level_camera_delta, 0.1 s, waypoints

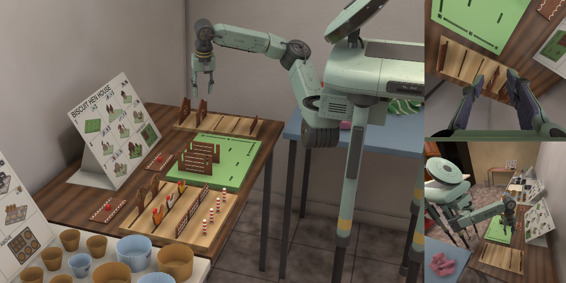R -33 723 1889, -3 99 17, -98 0 -19, 45. Base. Camera 926, 0 45 89, 100 -1 0

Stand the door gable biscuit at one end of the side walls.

R496511551501526501500 B500500500
